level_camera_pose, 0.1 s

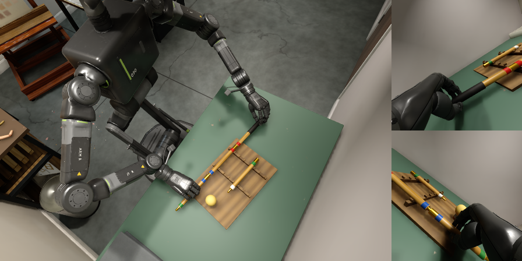R -120 1042 248, 37 91 -18, 77 -41 -49, 12, tips 15 32 125, 21 60 125, 5 57 125, -12 55 122, -28 54 109. L 188 1042 567, 16 84 -51, -57 50 65, 14, tips 14 -33 124, 22 -63 127, 3 -62 126, -12 -48 116, -28 -55 110. Base. Camera 1860, -10 89 45, 99 11 0
R470761312537591482577459451012t500500500i500500500m500500500r500500500l500500500 L547761392516584449443550565014t500500500i500500500m500500500r500500500l500500500 B500500500

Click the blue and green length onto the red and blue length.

R471761313537591482577459451000t498517495i499490496m500495498r500499499 L547761392516584449443550565000t504475490i499512496m501511495
